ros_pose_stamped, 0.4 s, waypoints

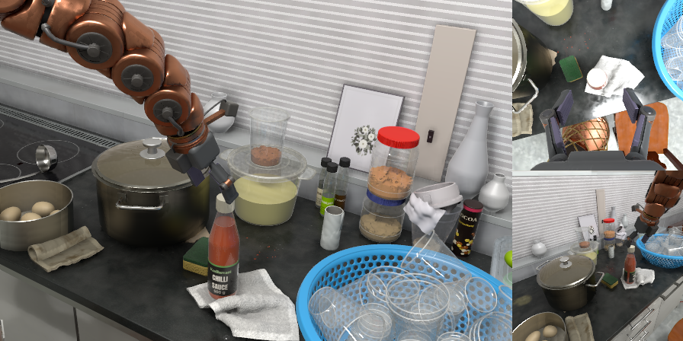R 562 202 264, 36 26 -89, 59 -81 1, 77. Camera 452 -641 725, 19 87 -45, 98 -19 6
pose: {position: {x: 0.5617, y: 0.2016, z: 0.2637}, orientation: {x: -0.924, y: -0.303, z: -0.220, w: 0.069}}
gripper: {position: 0.0769}

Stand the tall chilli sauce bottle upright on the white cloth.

pose: {position: {x: 0.5402, y: 0.1868, z: 0.2995}, orientation: {x: -0.934, y: -0.306, z: -0.178, w: 0.059}}
gripper: {position: 0.0798}
